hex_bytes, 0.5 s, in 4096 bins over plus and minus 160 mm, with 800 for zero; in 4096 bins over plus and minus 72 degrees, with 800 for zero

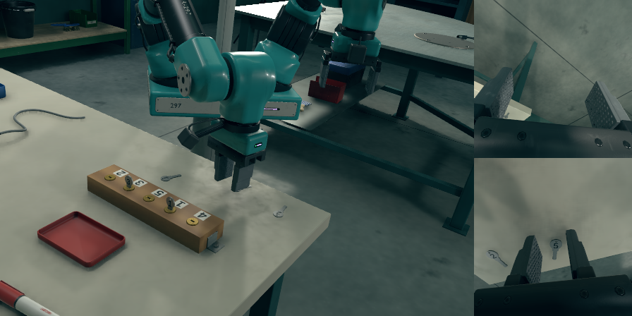R 38 407 718, -1 100 0, -70 0 71, 34. L 277 282 970, 0 100 0, 100 0 -7, 94. Camera 1289, 5 45 89, 99 -12 0

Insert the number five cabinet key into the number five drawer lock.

7F280F8D68017FF7E8BA17FF7FF800800800800000
